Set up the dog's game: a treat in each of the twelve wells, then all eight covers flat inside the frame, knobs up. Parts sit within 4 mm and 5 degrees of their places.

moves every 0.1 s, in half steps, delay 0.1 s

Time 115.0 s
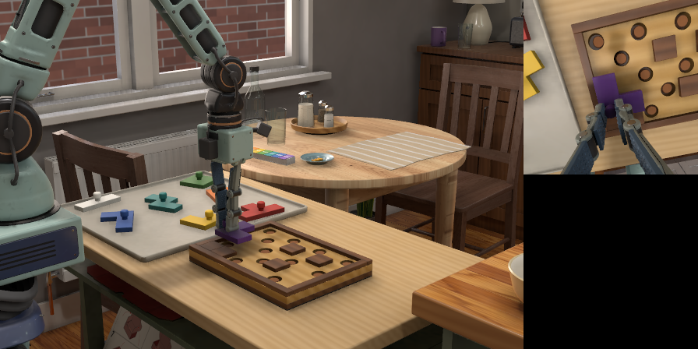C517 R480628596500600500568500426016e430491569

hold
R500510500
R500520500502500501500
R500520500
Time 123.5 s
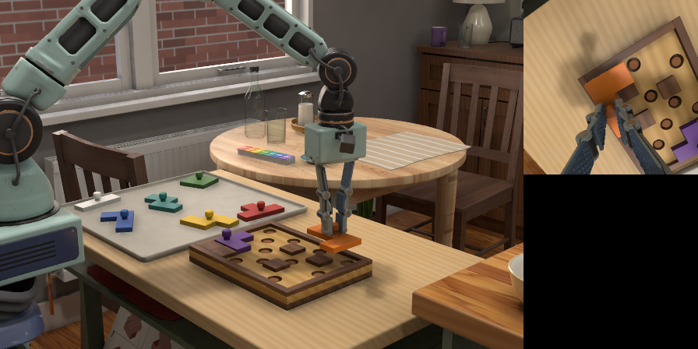C517 R530624579500600500409500459016e454510578

R498530499
R498524499
R500520500
R500518500
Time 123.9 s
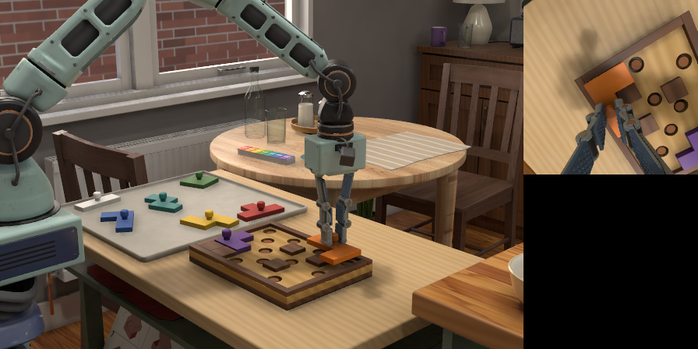C517 R530630579500600501409500458016e456512578

R502514501
R500510500
hold
R500502500
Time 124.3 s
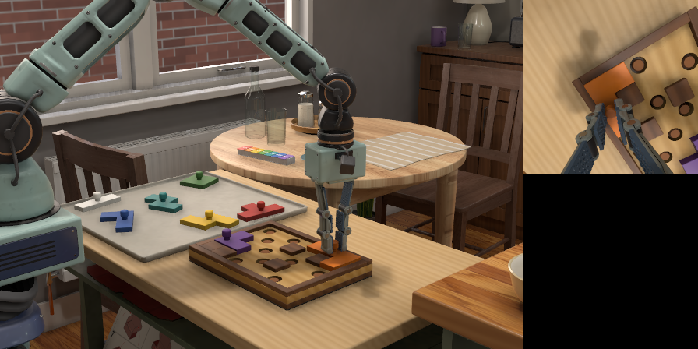C517 R530633579500600501409500458016e457513578

hold
hold
R500500500500500500510
R500500500500500500509
hold
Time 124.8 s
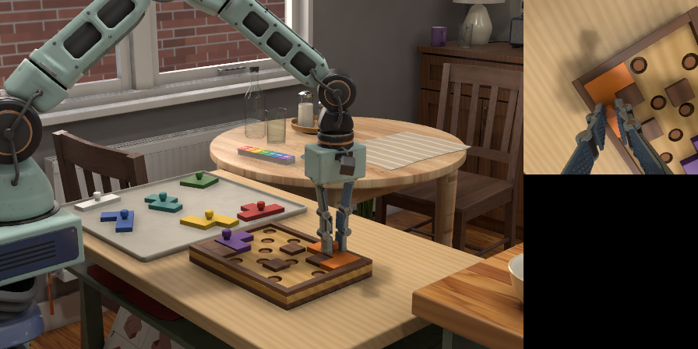C517 R530633579500600501409500458017e458514578

hold
R500492500
R500480500
R497468505500498500500
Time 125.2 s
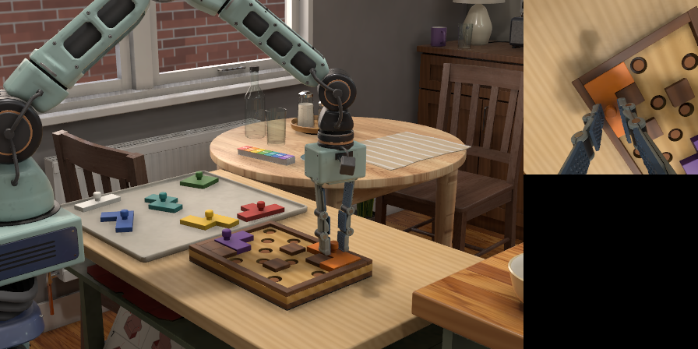C517 R530633579500600501409500458025e457513578

R490460510500496500500
R476464525500490500500
R453482545500482500500
R436496563499476502507
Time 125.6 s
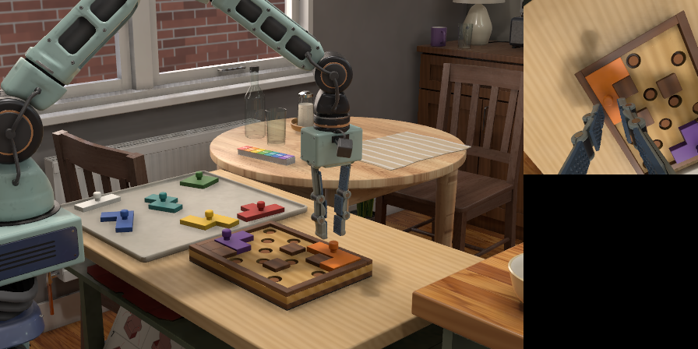C517 R527625581500600501411501455025e453509578

R427500572499474502500
R423500574500472500500
R423500574500472500500
R423500574499472502500
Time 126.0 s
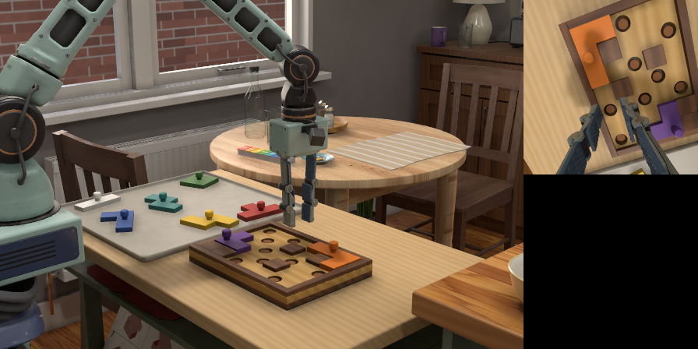C517 R512625596500600501421501439032e443502582

R425500575499472502500
R425500575500472500500
R422500575502472501500
R425500572502472501500
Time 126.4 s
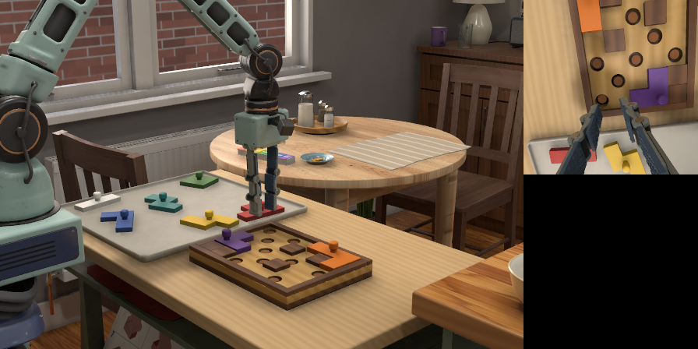C517 R495625612500600500436500423032e433498586

R425502575499472502500
R426512573499474502500
R427530572499474502500
R439536558502478501500
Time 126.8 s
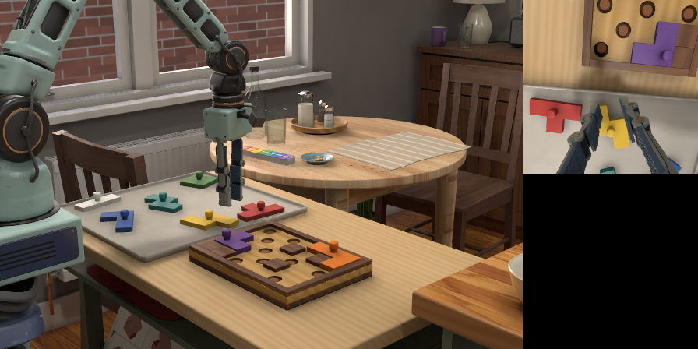C517 R479626629500600500454500411032e426497590

R456530543502484501500
R477518523502492501500
R490508508
hold
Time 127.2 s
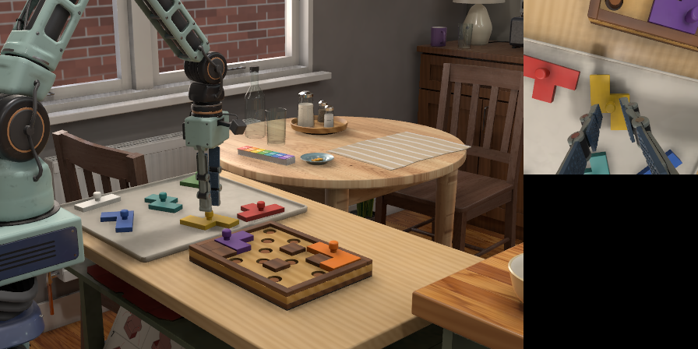C517 R469632638500600500465499406032e425499596

R500498500
hold
R502506501
R502518501
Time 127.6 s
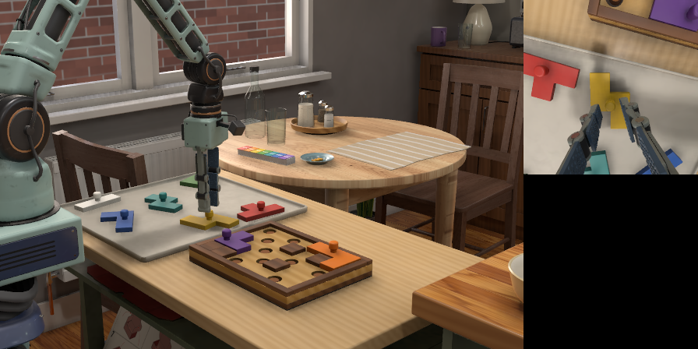C517 R468632638499600500465500406032e425499596

R502524501
R500524500
R500520500
R500512500
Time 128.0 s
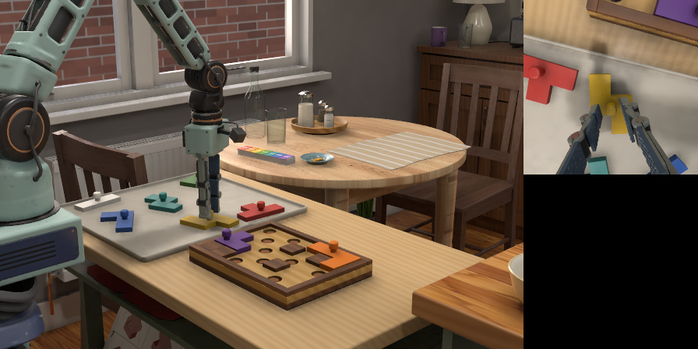C517 R469637639499600500465500406032e427501598

R500504500500498500481
hold
hold
hold
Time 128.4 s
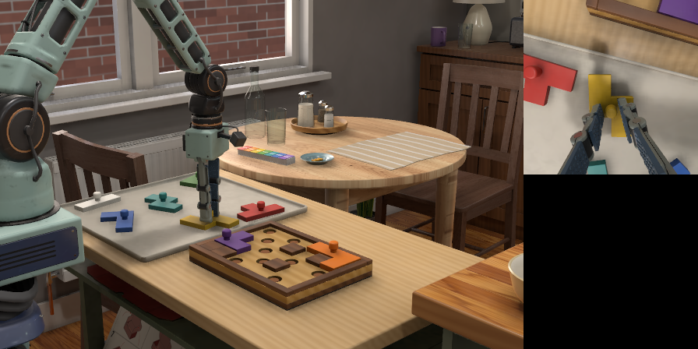C517 R469638639499600500466500406021e427502599

hold
hold
R503494495500496500495
R509482487500486500500
R521464473500472500500
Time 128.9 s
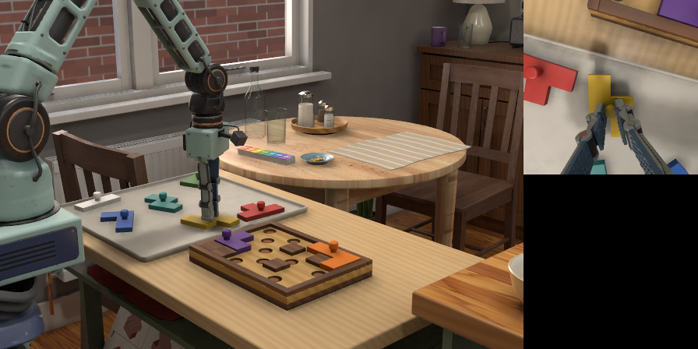C517 R469637638499600500468500405016e427502598

R535444459500454500500
R544436450499444502500
R547440445499440502500
R545458444500438500500
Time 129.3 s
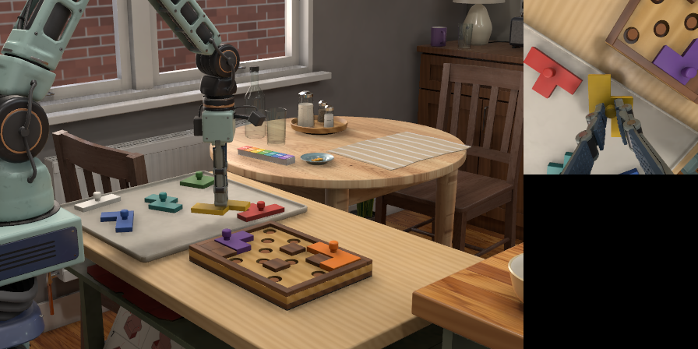C517 R477625629499600500503500400016e428497588

R545480444500438500500
R548494443500438500500
R547498445500438500500
R544502445498438499500
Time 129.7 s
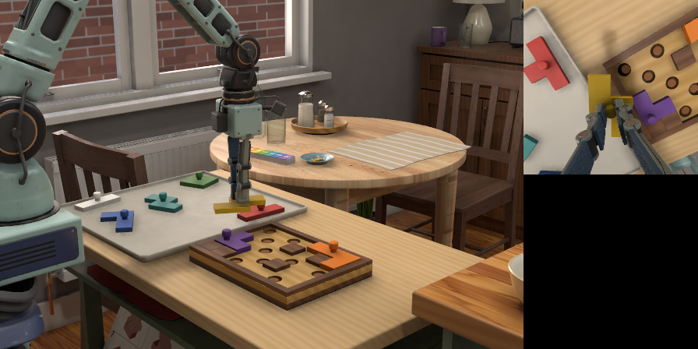C517 R487621616499600500548501412016e432495579

R543506447498440499500
R537512455500450500500
R526516469500464500500
R514512483498480499500
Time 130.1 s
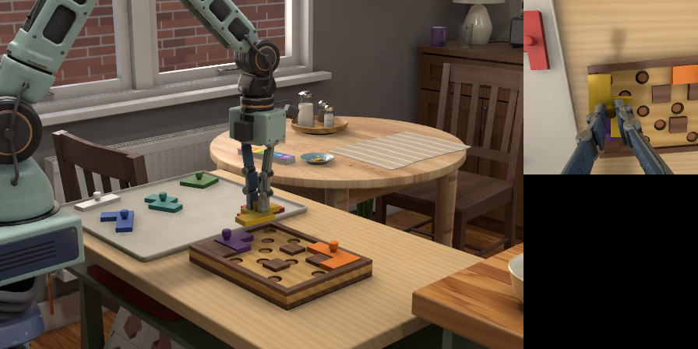C517 R496623606499600500579501438016e437496573

hold
hold
R500500500
hold
R500508500
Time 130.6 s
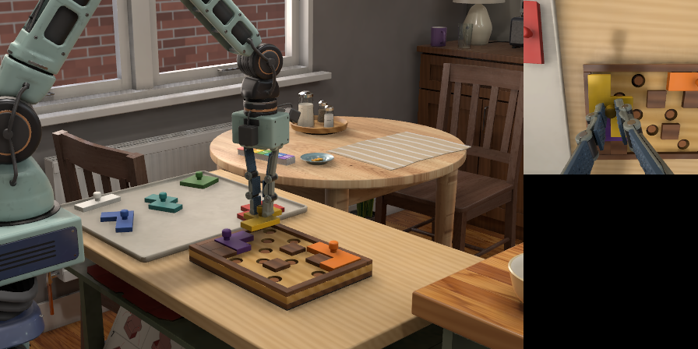C517 R497624604500600499582500443016e439497572

R500522500501498498500
R500528500
R498524499
R498518499
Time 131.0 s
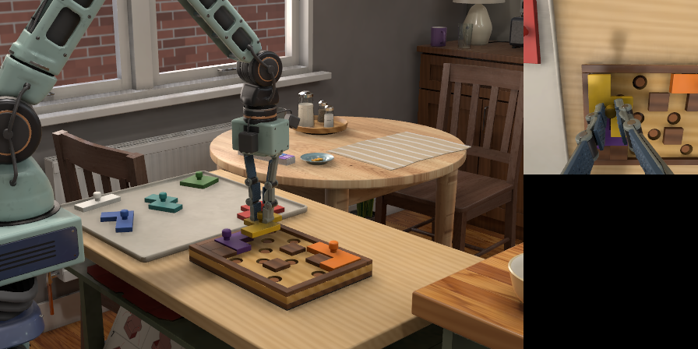C517 R497628604500600500583499444016e441498573

R500518500
R499518502
R497514501
R497508501
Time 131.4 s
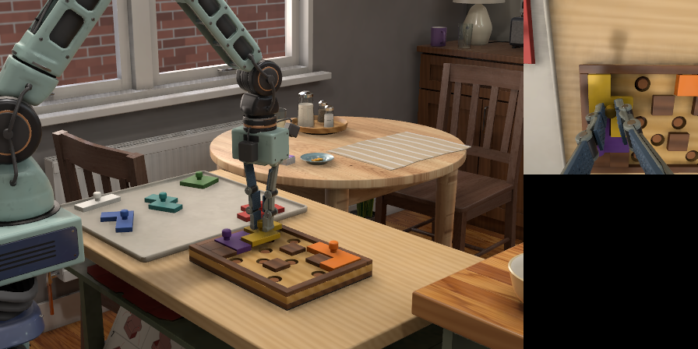C517 R497632604500600500583499444016e443500574

hold
hold
R500500500500500500510
R500500500500500500509
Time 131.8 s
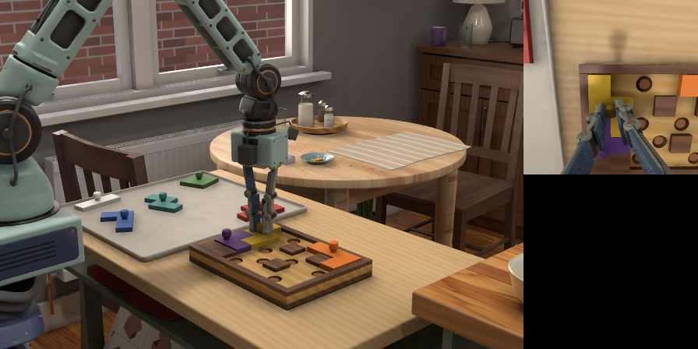C517 R497633604501600500583499444016e443500574

hold
hold
R500498500
R500486500
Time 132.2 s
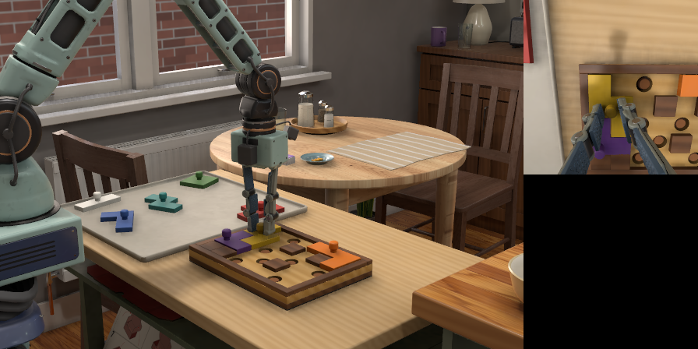C517 R497633604501600500583499444025e443500574

R500472500
R500464500
R498462506
R492476526
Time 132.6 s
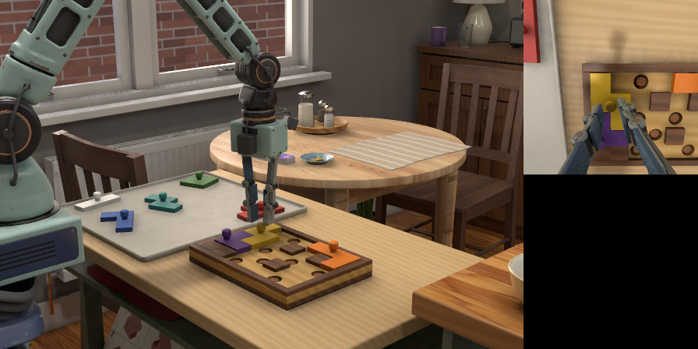C517 R496627604501600500583499443025e440498573

R482492548
R474500574
R467500591500500500507
R463500601
